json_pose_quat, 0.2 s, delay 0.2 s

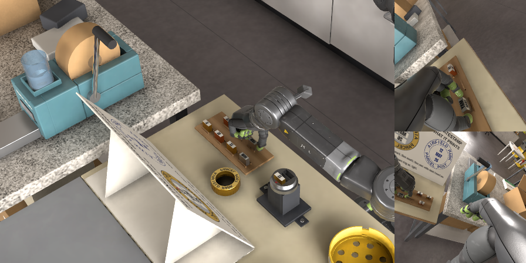R 329 -289 335, 0 0 -100, 100 0 0, 96, tips 15 -12 123, 21 106 124, 4 106 125, -13 107 122, -28 104 102. L 498 -90 32, 0 0 -100, -25 97 0, 20, tips 15 -22 124, 15 -71 125, 6 -43 74, -10 -40 66, -21 -39 60. Base. Camera 931 938 1207, -19 -68 -71, -93 36 -9
{"right": {"position": [0.329, -0.289, 0.335], "rotation": [0.001, -0.708, -0.706, -0.001], "gripper": 0.096, "thumb": [0.015, -0.012, 0.123], "index": [0.021, 0.106, 0.124], "middle": [0.004, 0.106, 0.125], "ring": [-0.013, 0.107, 0.122], "little": [-0.028, 0.104, 0.102]}, "left": {"position": [0.498, -0.090, 0.032], "rotation": [0.001, -0.128, 0.992, 0.002], "gripper": 0.020, "thumb": [0.015, -0.022, 0.124], "index": [0.015, -0.071, 0.125], "middle": [0.006, -0.043, 0.074], "ring": [-0.010, -0.040, 0.066], "little": [-0.021, -0.039, 0.060]}, "base": [0.000, 0.000, 0.000]}

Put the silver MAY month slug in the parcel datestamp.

{"right": {"position": [0.329, -0.289, 0.334]}, "left": {"position": [0.497, -0.090, 0.032], "gripper": 0.011, "thumb": [0.015, -0.030, 0.124], "index": [0.015, -0.063, 0.125], "ring": [-0.010, -0.041, 0.066]}}
